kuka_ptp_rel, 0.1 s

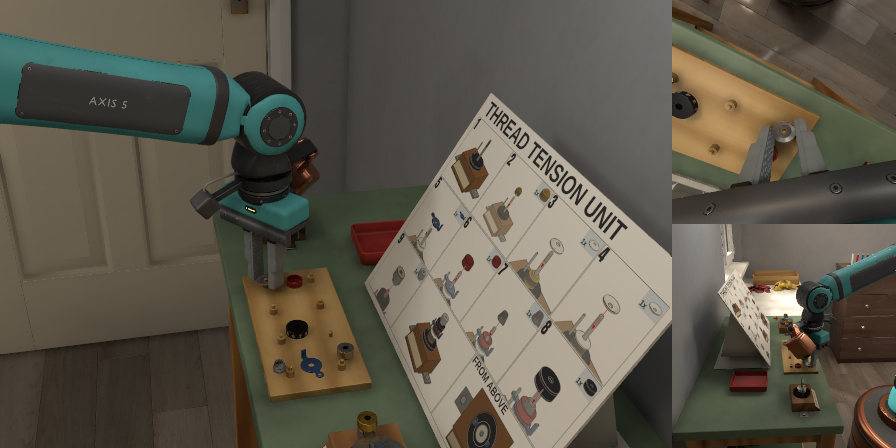R joints -37 -2 110 0 71 -21, 512 334 30, 0 0 -100, -84 54 0, 24. Camera 664 -533 616, -6 86 -50, 100 8 2

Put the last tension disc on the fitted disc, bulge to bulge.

PTP_REL {A1 -0.03, A2 -0.07, A3 -0.39, A4 0.00, A5 0.50, A6 -0.72}
GRIP(20.4)
